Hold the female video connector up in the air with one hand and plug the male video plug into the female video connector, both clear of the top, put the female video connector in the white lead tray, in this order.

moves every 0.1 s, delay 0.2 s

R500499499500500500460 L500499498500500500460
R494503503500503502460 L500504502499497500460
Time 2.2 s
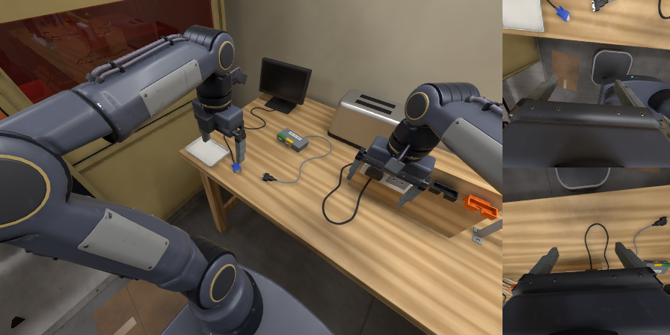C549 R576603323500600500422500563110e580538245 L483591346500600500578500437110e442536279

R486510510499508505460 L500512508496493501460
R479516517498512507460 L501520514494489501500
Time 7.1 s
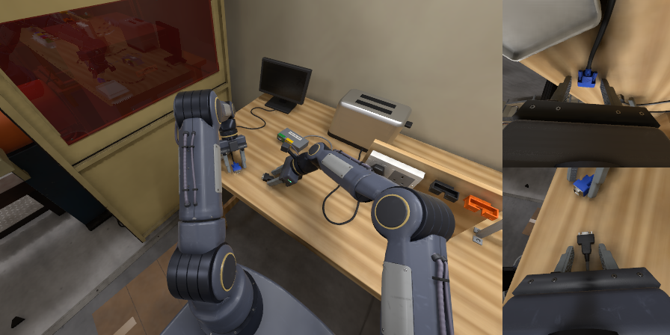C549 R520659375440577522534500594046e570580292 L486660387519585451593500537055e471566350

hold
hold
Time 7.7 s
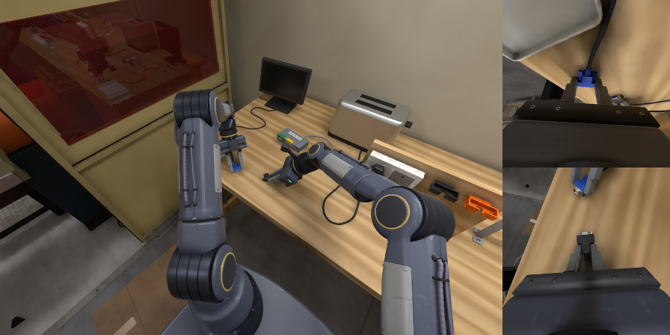C549 R520659375440577522534500594017e570580292 L486659386519585450593500537033e471566349

R485467497500513500500 L512467496500487500500
R484474498500516500500 L513473496500485500500
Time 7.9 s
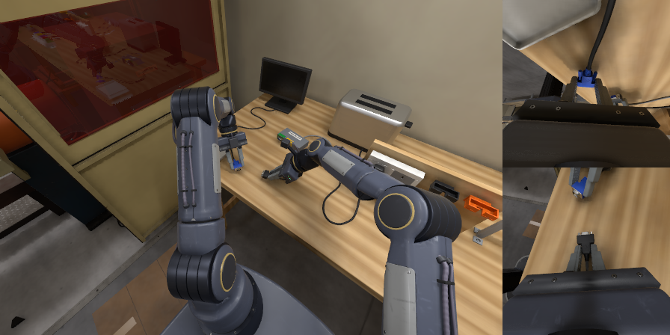C549 R519653375440577524538500593017e569576290 L488654386521585452592500540033e470563347

R484479499500517500500 L514479497500483500500
R484482498500516500500 L514482496500483500500
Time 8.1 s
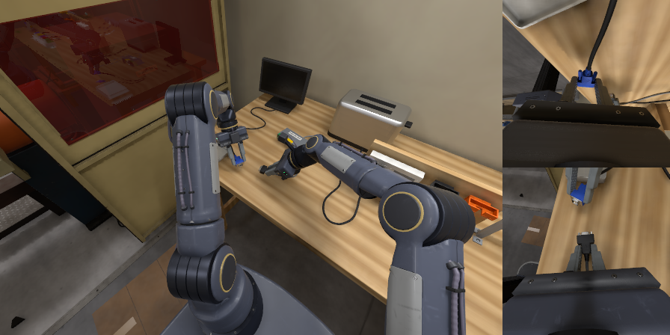C549 R516646375443577529546500589017e566570288 L490647386525585454588500548033e470559344

R486485498500514500500 L513486497500486500500
R490490498501510500500 L510489497500490500500
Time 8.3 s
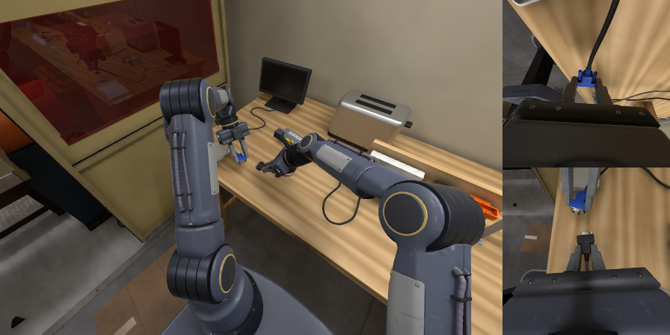C549 R512642375447576536556500583017e562564285 L493643385530585457581500558033e469555341

R494493499501507500500 L506493498500494500500
R496496499500504500500 L503496498500496500500
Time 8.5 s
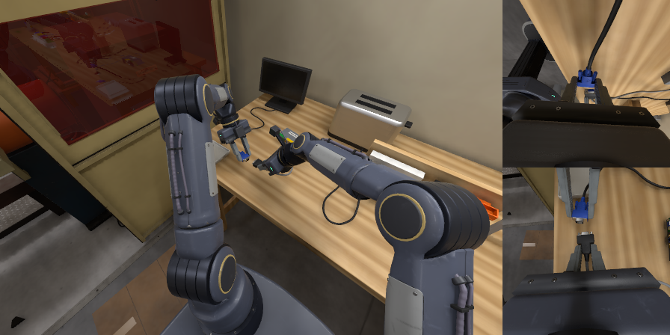C549 R509639375451577541564500577017e558560282 L496640385535585460575500567033e469553339

L501498499
hold
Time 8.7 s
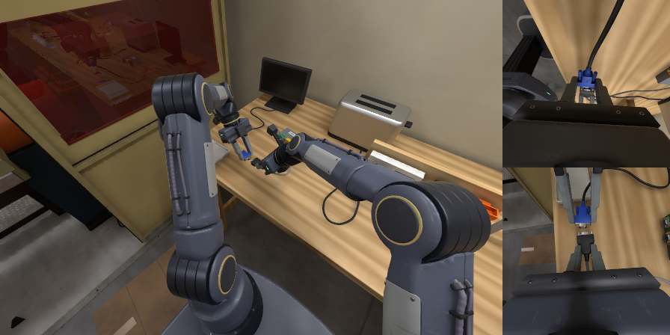C549 R508638375453576544568500573017e556559281 L497638385537585462571500570033e469552337

R500499498
hold
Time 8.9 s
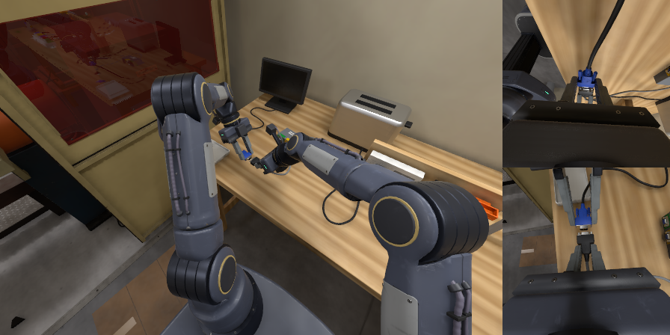C549 R508638375454576545569500572017e555558281 L497638385537585463570501571033e469551337

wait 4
L503498496501498500500
L505498495502497500500
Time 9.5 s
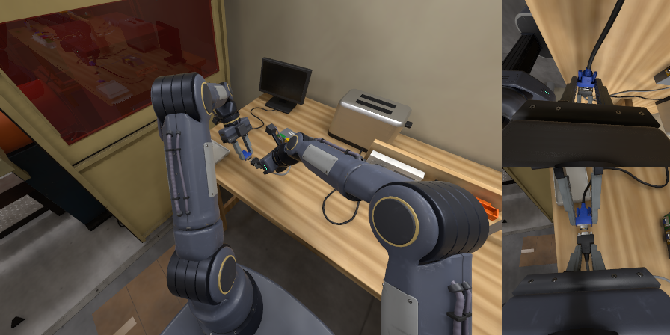C549 R507638375453576545569500572017e555558280 L497638385537585463570501571033e469551337

L505498495
hold
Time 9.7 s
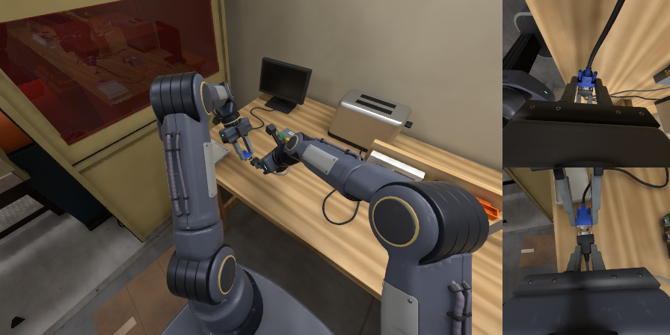C549 R507638375453576545569500572017e555558280 L498638384538585464569500572033e469551337

L502499497
L502499497
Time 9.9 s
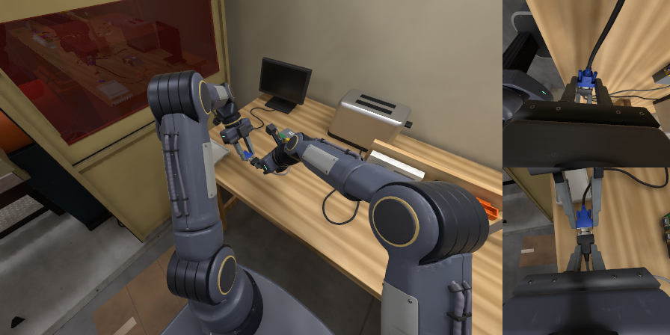C549 R507638375453576545569500572017e555558281 L499638384538586465568499573033e469550335

L502499497
L502499497
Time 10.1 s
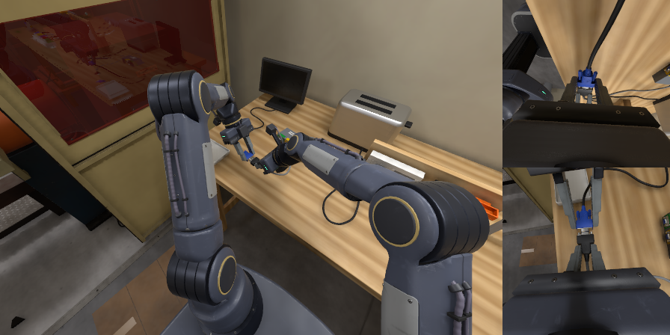C549 R508638375454577545569500572017e555558280 L499638383538586465568499573033e469550335

L502499497
hold
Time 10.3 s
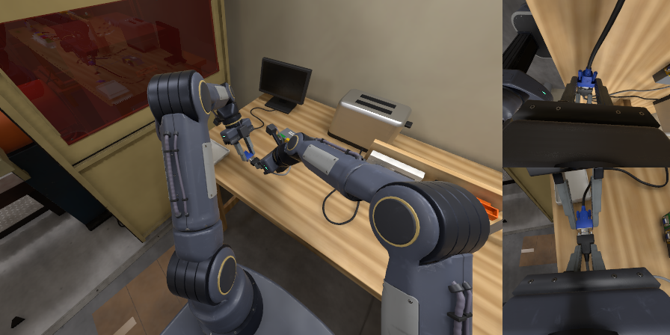C549 R508638375454577545569500572017e555558280 L499638383538586465568499573033e469550335

hold
L503499496
L504499494
